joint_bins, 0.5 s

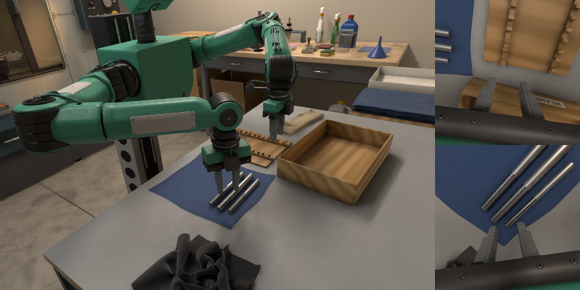R joints 102 61 -102 102 -85 87 -96, 575 -363 72, -1 0 -100, 68 73 -1, 31. L joints 108 2 -108 75 113 -78 60, 612 -87 104, -1 -1 -100, 14 99 -1, 37. Torso joints 500. Base. Camera 858 -877 514, -45 76 -48, 87 48 -6

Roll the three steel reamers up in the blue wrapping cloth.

125 129 131 115 128 130 52 73 117 84 131 72 130 119 125 86 129 128 128 128
